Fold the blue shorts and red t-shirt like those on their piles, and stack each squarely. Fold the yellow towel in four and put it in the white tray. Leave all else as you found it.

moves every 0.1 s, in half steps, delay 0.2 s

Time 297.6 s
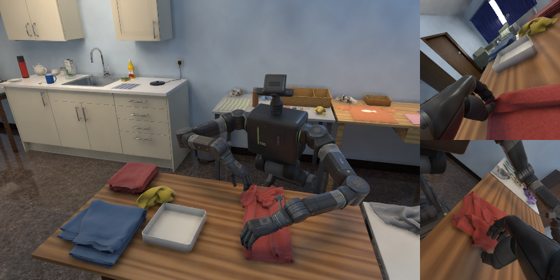C525 R532689532499600500594501465037t515521624i521573625m504573625r487574621l472576609e464654599 L533697449463593495592538512000t515458623i520443625m504444625r487449622l473447609e643665486

hold
hold
R503510503497494497500
R506524506496488492500
R510542509496480486500
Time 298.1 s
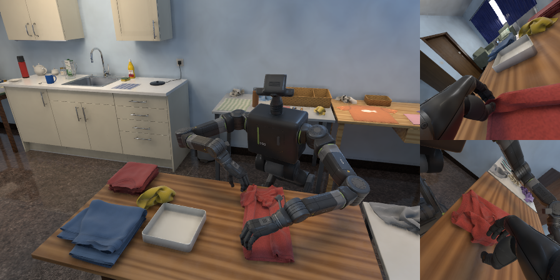C525 R531689531500600500594500465037t515521624i521573625m504573625r487574621l472576609e464655600 L533697449463593495592538512000t515458623i520443625m504444625r487449622l473447609e643665486

R513550511497476484500
R514552509497476484500
R512544508498482487500
R506532506498490493500
R501522503499496497500
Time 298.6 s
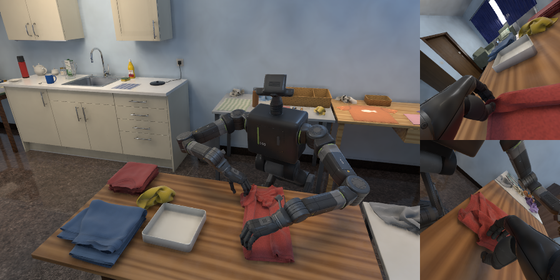C525 R534700533512599498598488482037t515521624i521573625m504573625r487574621l472576609e466665601 L533697449463593495592538512000t515458623i520443625m504444625r487449622l473447609e643665486

R499514502
R499510502
hold
hold
Rt500499501
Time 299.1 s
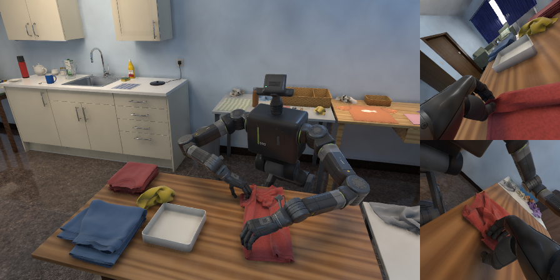C525 R535704533513599498598486485037t515521624i521573625m504573625r487574621l472576609e467667602 L533697449463593495592538512000t515458623i520443625m504444625r487449622l473447609e643665486

hold
R501506503t500501500i500497500m500497500r500497500l500497500
R503506503501500498500t500503500i500499500m500499500r500494500l500494500
R503508503499500496500t501510499i500496500m500498500
Rt502517496i500493498m500497499r500496500e499502502
R506508502499500496500i500493498l500498500
R508504502500500494500t502516495i499492498m500495499r500497500l500497500
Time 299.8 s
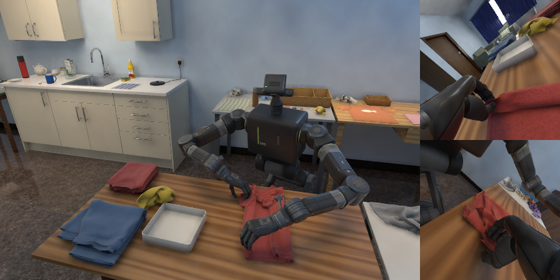C525 R535705533515599497598485485027t515528624i521569625m504570625r487568621l472570609e467667602 L532697449463593495592538512000t515458623i520443625m504444625r487449622l473447609e643665486

R506500502498500493500t501510497i499493499m500495499
R504498501498500493500m500496500r500497500l500497500
R504498501500500494500t500505499i500496500m500496500r500497500l500497500
R504498501500500494500i500496499r500497500l500497500
R504500501498500493500t500505499i500495499m500497500r500497500l501497500
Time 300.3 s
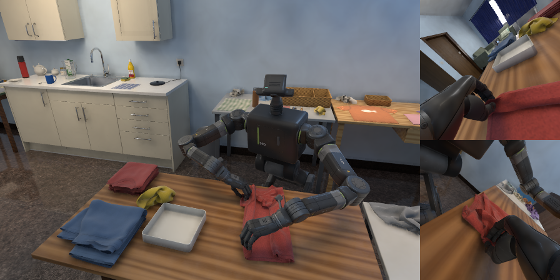C525 R536705533520598497597480485003t517544619i520560623m504563623r487564621l472566609e467669602 L533697449463593495592538512000t515458623i520443625m504444625r487449622l473447609e643665486

R504500501499500491500t500505499i500495499m500497500r500497500l501497500
R503498503499500491500t500505499i500494499l500497500
R504498501498500493500t500506498i500493498m500497500r500498501l500497500
R504500501499500496500t500507498i500492498r500498501l500497500
Rm500497500r500497500
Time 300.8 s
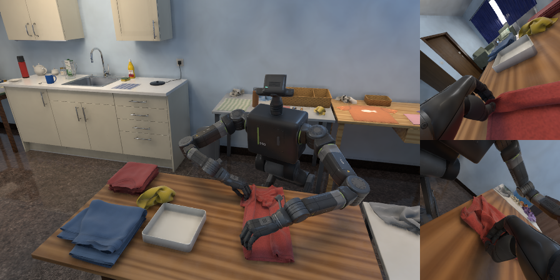C525 R537705533526596496595474485000t517545620i520559624m504559623r488560621l472561609e468671604 L533697449463593495592538512000t515458623i520443625m504444625r487449622l473447609e643665486

Rl500498500
R501498503t500508497i500491497m500498500r500498500l500498500
Ri500490497m500498499r500498500
Rt500509496
Rm500498500l500499500
Ri499490497m500498500
Rr500499500l500499500
Rt501510496m500498499l500499500
Ri499489496m500498499r500499500l500499500
hold
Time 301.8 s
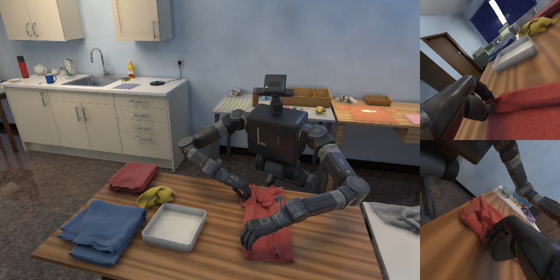C525 R538705533527596496595473485000t516546621i521559625m504556623r488554622l472556609e468672604 L533697449463593495592538512000t515458623i520443625m504444625r487449622l473447609e643665486

Rr500499500l500499500
hold
R501498503
R504490501501500504500
R506482502501500509500
R510470501502500513500
R512464502501500517500
R515458500501500517500m501497499
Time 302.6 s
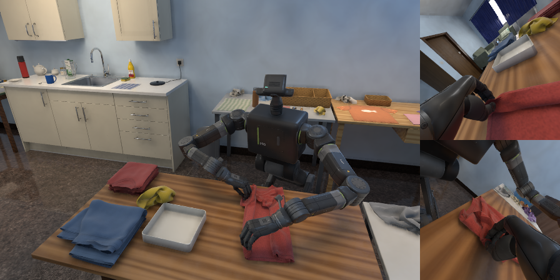C525 R539703533522597497596478485000t516546621i521559625m504556623r488553621l472555609e468669602 L532697449463593495592538512000t515458623i520443625m504444625r487449622l473447609e643665486

R514462502501500517500
R510468501502500513500
R508478502503500511500t501511496
R504488501
hold
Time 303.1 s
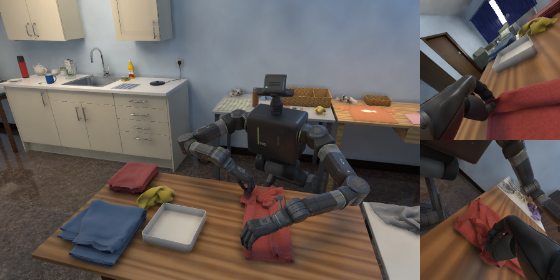C525 R541695532509600499598491485000t516545621i521559625m505555624r488553621l472555609e468661595 L533697449463593495592538512000t515458623i520443625m504444625r487449622l473447609e643665486

Rm500497499l500499500
Rt501511495i500488496r500499500
hold
R497490501m500496499 L499496502
R497478501499500502500 L497494503501500498500
R495462503501500504500t501512495i498488496e496470492 L495492503
R493450502500500506500 L493492502501498498500
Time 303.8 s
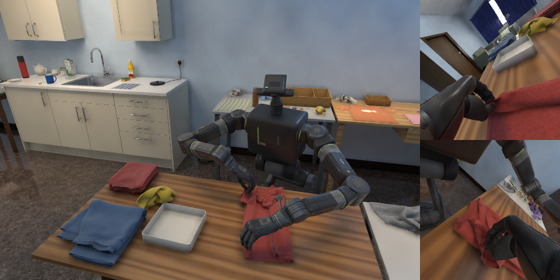C525 R541693532508600499599492485000t516546621i522559625m504555624r488552621l472554609e468660594 L532696449463593495592537512000t515458623i520443625m504444625r487449622l473447609e642665486

R491442501500500506500r500499500l500499500 L493492502501498498500
R492442499501500509500i499487496 L491490501499498496500
R498446499501500509500m500496498 L493490502
R507454498501500509500 L496490501
R524472497501502509500t502513494i500487495r500499500 L502494501499500502500
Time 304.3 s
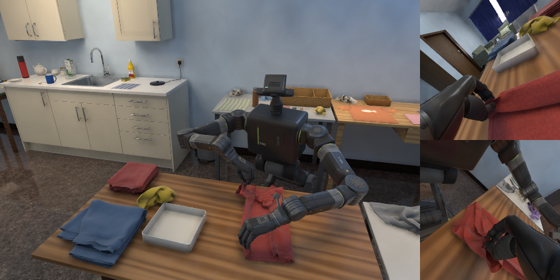C525 R539680532501600500599499485000t516545622i521558626m504554624r488552621l472554609e467650591 L531695449465594495593535513000t515458623i520443625m504444625r487449622l473447609e640664485

R539488496502504513500l500499500 L506496500499502504500
R545502496502506513500 L511500499499502504500
R539504496501504509500t501514494 L509500499501502504500
R523502499501502504500e512486483 L504498501
hold
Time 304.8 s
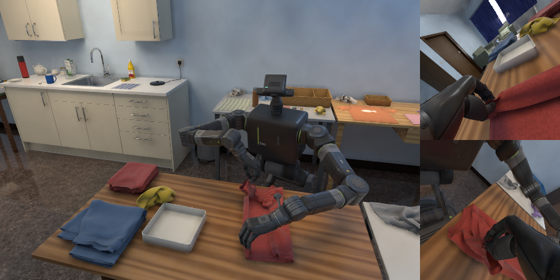C525 R547677531492600502598508482000t516545622i522557626m504554624r488551621l472553609e472645583 L532695449463593495592537512000t515458623i520443625m504444625r487449622l473447609e642665486

hold
hold
R499498502
hold
hold
hold
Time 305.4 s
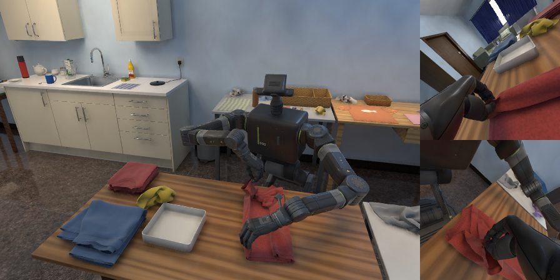C525 R548677530491600502598509482000t516545622i522558626m504554624r488551621l472553609e472644582 L532695449463593496592538512000t515458623i520443625m504444625r487449622l473447609e642665486

R488496505499500497500 L497496503
R473492504498500493500 L495496503499500497500
R454488506496500486500 L492496504499498496500
R443486507495500482500 L491496503
R439488508496500480500 L488496505501498496500
R439490508498500480500 L489496503501498496500
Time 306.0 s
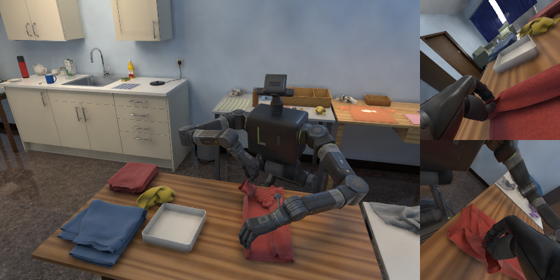C525 R540675531500600500598500481000t516546622i522558626m504554624r488551621l472553609e468647589 L531695449464593495592536513000t515458623i520443625m504444625r487449622l473447609e640664485

R437496507498500480500 L491496503499498496500
R437504507496500480500 L491498503499500496500
R439510508496500480500 L490498505
R439512508497500482500 L491498503501500496500
R450508507499500485500e492514533 L493498502
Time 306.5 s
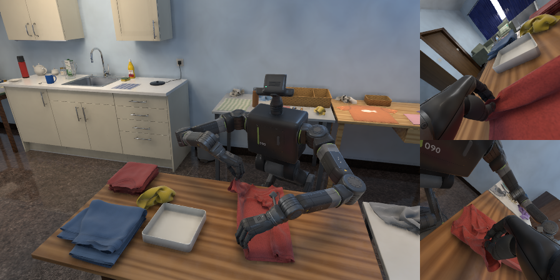C525 R525676532517598496597482482000t516546622i522558626m504554624r488551621l472553609e463655602 L528695449467594496593533513000t515458623i520443625m504444625r487449622l473447609e637663485

R465506506499500489500 L495496503499500497500
R482502503 L497498503
R493500502
hold
L502498501
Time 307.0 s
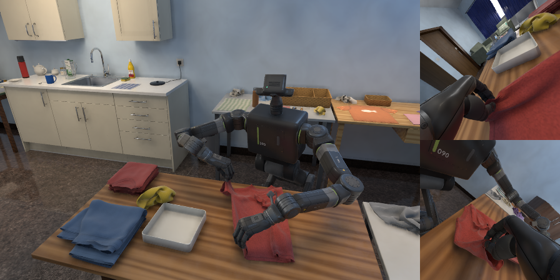C525 R518677533525597496595474482000t516546622i522558626m504554624r488551621l472553609e462657607 L527695449469595495594531513000t515458623i520443625m504444625r487449622l473447609e635662484

R501498503498500499500
hold
hold
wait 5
R513494500501500504500
R528492498501500509500 L504496501499500502500
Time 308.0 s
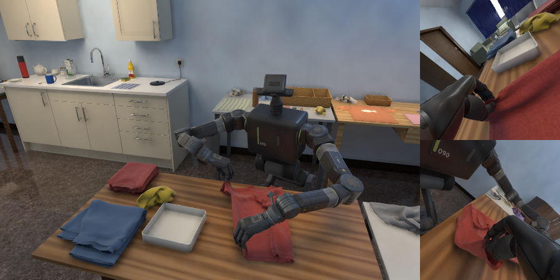C525 R518677533525597495595474482000t516546622i522558626m504554624r488551621l472553609e462657608 L527695449469595495594531513000t515458623i520443625m504444625r487449622l473447609e635663484

R545488496502498513500 L506496500
R556486495503498518500 L508496501501500504500
R563486493504498520500 L508498501
R563488493502498520500 L510498501499500504500
R563494495503498518500 L511498499498500506500
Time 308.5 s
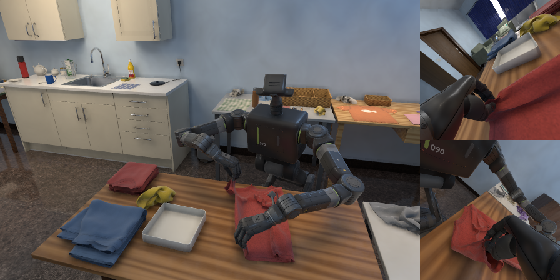C525 R528675532514599498598486483000t516546622i522558626m504554624r488551621l472553609e464653599 L528695449467594496593533514000t515458623i520443625m504444625r487449622l473447609e637663485

R564500497503498518500e520472450 L513498500498500508500
R564506497503498518500e525470447 L513500500499502508500
R562508497503498518500 L514500502500502506500
R561514498503498518500 L515502500500502506500
R559520498501500517500 L515504500498502508500
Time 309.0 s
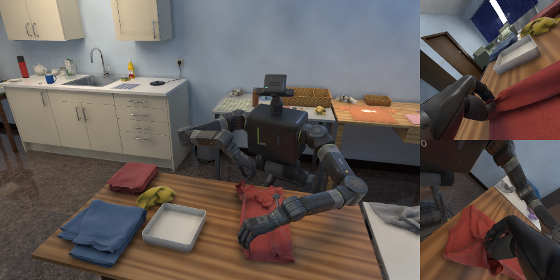C525 R543676530498600501599502485000t516546622i522558626m504554624r488551621l472553609e470646586 L531695449462592495591538513000t515458623i520443625m504444625r487449622l473447609e641665486

R555526499501500517500 L515504500498504508500
R551530499501500515500 L515506500498504508500
R548536501501500515500 L515508499499504508500
R546538500501500515500 L515510500500502506500
R538532499502500513500 L511506499500502506500
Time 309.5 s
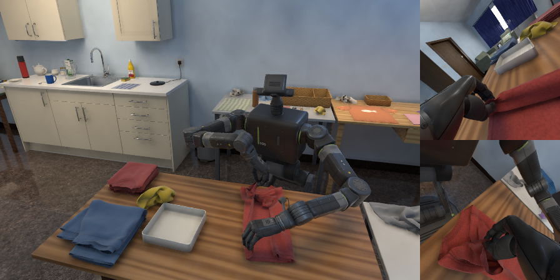C525 R556683529483599503597517485000t516546622i522558626m504554624r488551621l472553609e479643574 L534697448456590495589544509000t515458623i520443625m504444625r487449622l473447609e645669488

R527522500501500509500 L508504502499502504500
R512510502499500504500
hold
hold
R499498504500500500500
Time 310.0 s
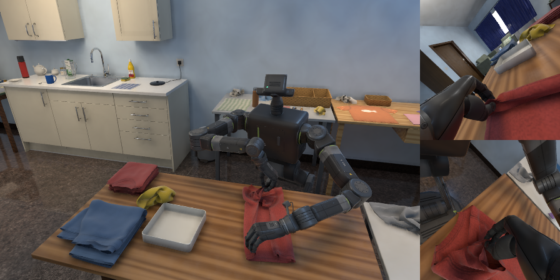C525 R562688529476597504596524485000t516546622i522558626m504554624r488551621l472553609e484643568 L536698448453588496588547508000t515458623i520443625m504444625r487449622l473447609e647671489

R501498503
hold
hold
hold
hold
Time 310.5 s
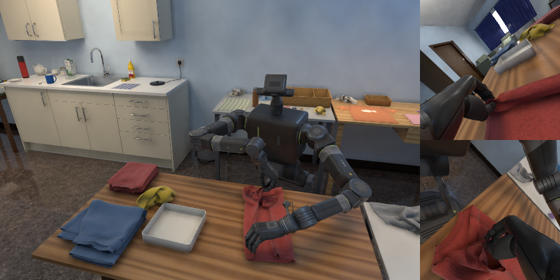C525 R562688529476597504596524485000t516546622i522558626m504554624r488551621l472553609e485643568 L536698448453588496588547508000t515458623i520443625m504444625r487449622l473447609e647671489

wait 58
R503504503501500503500 L499500502
R508514502500500506500 L499502502499500502500
R512524502501500509500e520494483 L497506503
R516530501501500511500 L495508503499500504500
R518534502502500513500 L495510503
R518534504502500513500 L495510503499500504500
R514528502501500511500 L495506503e497504501
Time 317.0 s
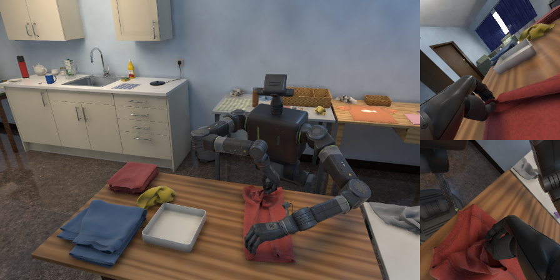C525 R564694528470595505594531486000t516546622i522558626m504554624r488551621l472553609e489643564 L535700448452587495587549508000t515458623i520443625m504444625r487449622l473447609e646672489

R510520503499500508500 L497504503e498502499
R508510502 Le498500499
R501502503
hold
hold
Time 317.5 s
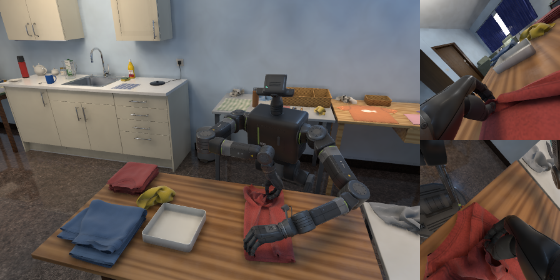C525 R567700528463593506591538486000t516546622i522558626m504554624r488551621l472553609e493643561 L535702448450587495586550508000t515458623i520443625m504444625r487449622l473447609e646673490

hold
L499498502
hold
R503496503t500507497i498492496m500499499r500503500l500503500 L497494503501500492500t501490496i500508497m500503498r500497500l499498500
R504492501499500496500t499497500i499496498m500502500r500506500l500506500 L497488503502500482500t500500499i501502499m500500499r500494500l499494500
R504490501499500491500t499485502i499506499m500509501r500511500l500512500 L497484501503500476500t500512502i501493500m500492500r500487500l500491500
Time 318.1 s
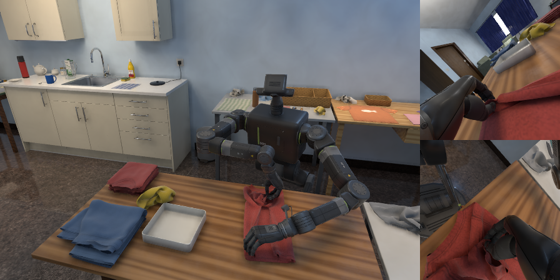C525 R567700528463593506592538486000t516546622i522558626m504554624r488551621l472553609e493643561 L535702448452588495587548508000t516458623i520443625m504444625r487449622l473447609e645672489

R502492501498500487500t499478503i500511500m500515501r500514500l500515500 L499486502503500476500t499518502i500488500m500487500r500484500l500487500
R501494503t500479502i500513500r500512500 L499490502501500484500t499518501i500487500r500488500
Rt500490501i500507501m500506501r500508500l501507500 Lt500509500i500493500m500494500l500491500
Rt500498500i500501500m500501500 Lt500502500i500498500
Rt500502500
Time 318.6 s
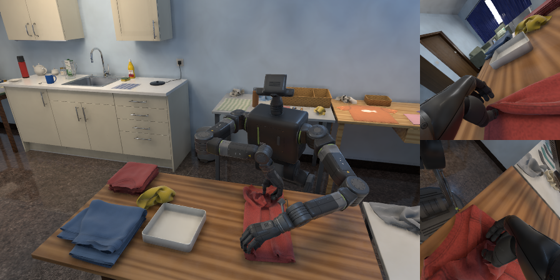C525 R568698528469595505594531486031t515523624i521569625m504569625r488568621l472570609e491645563 L535700448466594497594534509030t515476624i521431625m504431625r487432622l472432609e642666486

Lt500498500i500501500
R499498502 Lt500499500
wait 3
R499488502499502496500t500499500i500501500m500501500r500501500l500501500 L501488503501498496500t500501500i500499500r500499500l500499500
R497476503497506491500t500497500i500503500m500503500r500503500l500504500 L501478503502492488500t500503500i500497500m500497500r500496500l500497500
R493464502497510484500 L504464501502486482500
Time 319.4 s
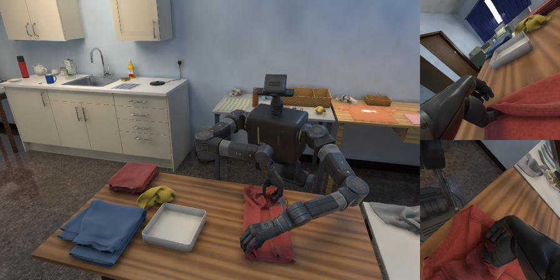C525 R568698528470595505594531485029t515525624i521568625m504569625r487569621l473571610e491645563 L535700448467594497594533509029t515475624i521432625m504431625r487431622l472429609e642666486

R487458502495514482500i500503500m500503500 L510460501503482476500t500503500i500497500r500497500l500497500
R475460500495518482500t500498500r500502500 L525460502505480478500e506454489
R457466497496524486500r500501500 L540466500504478482500m500499500
R439474493497528491500 L558474502504476489500
R425480491495530494500l500501500 L568476503504474493500
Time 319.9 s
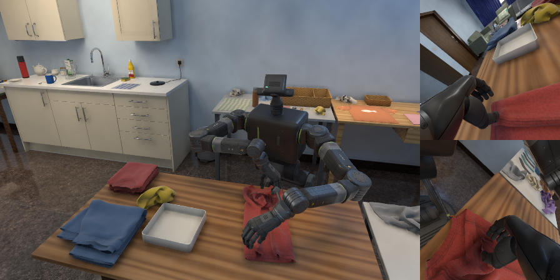C525 R564689528484599504594517472036t515522624i521572625m504572625r487573621l473574610e482645570 L540692447483599496595517525036t515479624i521428625m504428625r487427622l472425609e643655484

R416484492495532494500e448494563 L575478503504474495500
R414486492495534494500e452494565 L575478503504474495500
R414486492495534494500e457496564 L574480505504476493500
R415486490495532494500i500501500m500501500r500501500 L574482505504476493500t500501500i500499500r500499500l500499500
R415484490495532494500 L575482503504476493500
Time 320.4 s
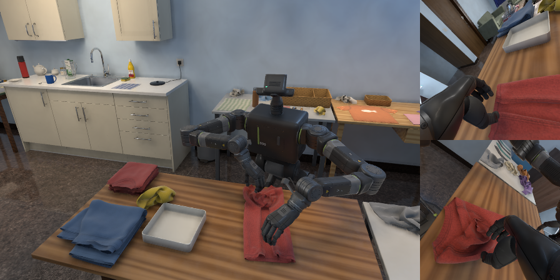C525 R544685525490599504583510446036t515521624i521572625m504572625r487573621l473575610e470644586 L559687447489599496588511546036t515479624i521428625m504427625r487427622l472425609e658651487

R415484490495532494500 L575480501504474493500
R415486490495532494500 L575480501504474493500
R415486490495532494500t500499500 L575478503502474492500m500499500
R416486492495532494500 L575480503502476492500
R418486493497532497500 L573480502504476493500
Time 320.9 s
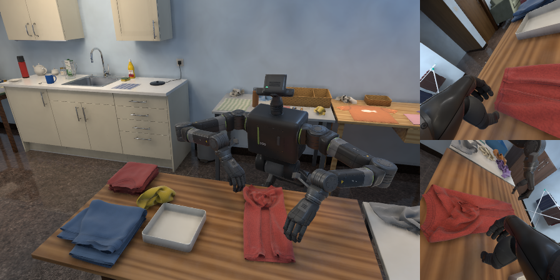C525 R523682522497600502565504424037t515521624i521573625m504573625r487574622l473575610e463645600 L578683447496600498576505565037t515479624i521427625m504427625r487426622l472424609e671647493

R433488493497526497500e489492534 L560484502504480495500
R451490495497520497500 L543488503503484497500
R473494498 L523492501
hold
R499498502
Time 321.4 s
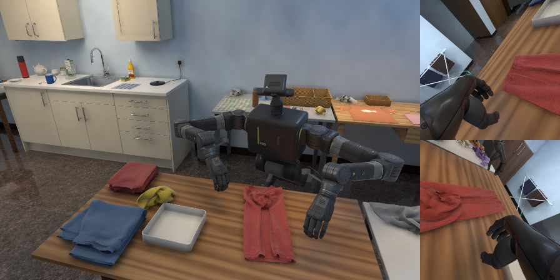C525 R508680520500600500549500413038t515520624i521573625m504573625r487574622l473575610e460644609 L591680447499600500565500576038t515479624i521427625m504426625r487426622l472424609e679645497

L499498504
hold
hold
hold
R499498504
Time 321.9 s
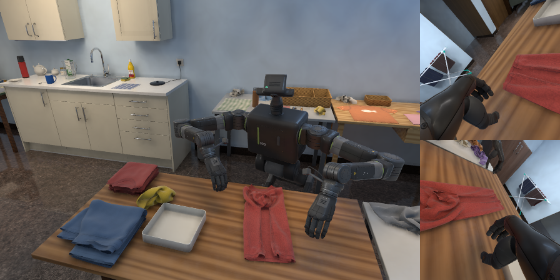C525 R508680520500600500549500413038t515520624i521573625m504573625r487574622l473575610e460644609 L591680447499600500565500576038t515479624i521427625m504426625r487426622l472424609e679645497

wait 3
R510502507503494503500t500499500i500501500m500501500r500501500l500502500
R523508514505488506500t500497500i500503500m500503500r500503500l500503500
R539514523510480509500
R548520528511474512500l500502500
R555520530512470514500t501498500i500502500m500502500r500502500l500502500
R557522531512468514500t501497500i500502500m500502500r500502500l500503500
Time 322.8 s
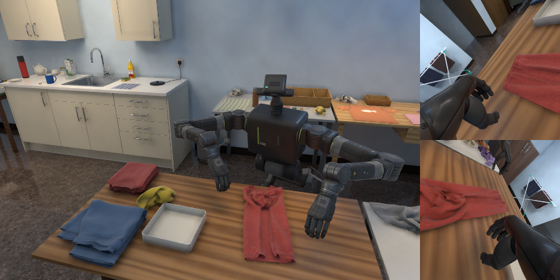C525 R513682523495600505557507418043t514518624i521576625m504576625r487576622l473578610e461644605 L591680447499600500565500576038t515479624i521427625m504426625r487426622l472424609e679645497

R555522530514468515500t500497500i500503500m500503500r500503500l500503500
R554522530515470513500
R555520530513470512500t500497500i500503500m500503500r500503500l500503500e521490452
R555522530513470512500
R552522529513470512500t500497500i500503500m500503500r500503500l500503500
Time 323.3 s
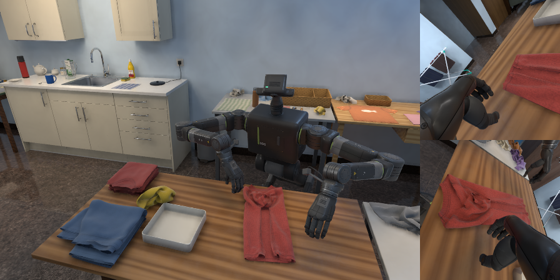C525 R527688530481597513575523438049t515515624i521579625m504579625r487579621l473581610e466643594 L591680447499600500565500576038t515479624i521427625m504426625r487426622l472424609e679645497

R545524523511474512500
R531528514
R519532506
R515532500
R518528497
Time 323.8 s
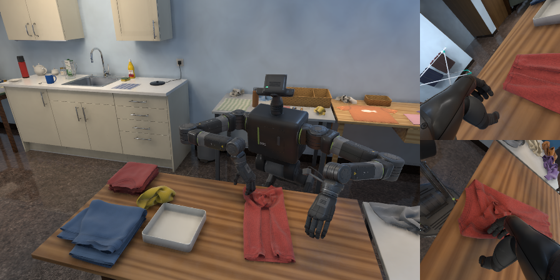C525 R537694535469594516583535456055t515512624i521582625m504582625r487583621l472585610e471644585 L592680447499600500565500576038t515479624i521427625m504426625r487426622l472424609e679645497

R526516489
R535506484500500500500
R542500480
R542498480
R542498480
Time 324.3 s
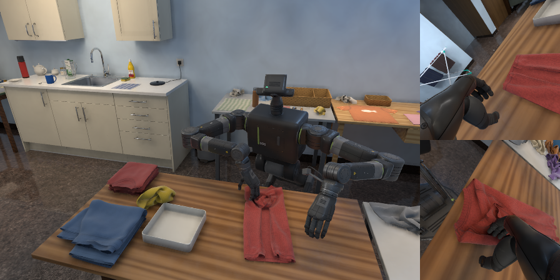C525 R544699532469594516583535456056t515512624i521582625m504582625r487583621l472585610e475647578 L591680447499600500565500576038t515479624i521427625m504426625r487426622l472424609e679645497

R541498482e532494464
R542498480
R542498480
R542498480
R542498480m501500500
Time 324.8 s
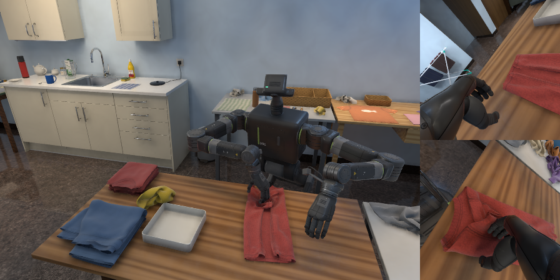C525 R554700527469594516583535456056t515512624i521582625m504582625r487583621l472585610e484646569 L591680447499600500565500576038t515479624i521427625m504426625r487426622l472424609e679645497

R542498480
R541498482
R534498486
R525498489
R512498495
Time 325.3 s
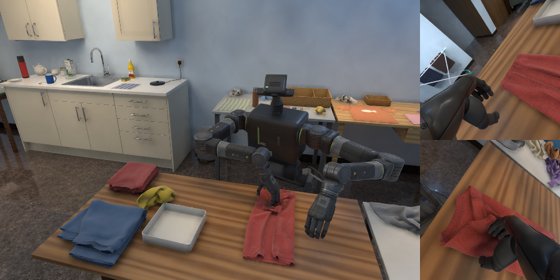C525 R565700521469594516583535456056t515512624i521582625m504582625r487583621l472585610e493646562 L591680447499600500565500576038t515479624i521427625m504426625r487426622l472424609e679645497

hold
hold
hold
R504484501497504495500t500501500i500499500r500498500l500499500
R504468499495510490500t500503500i500497500m500498500
R501452496490516484500t500505500m500499500r500494500l500494500
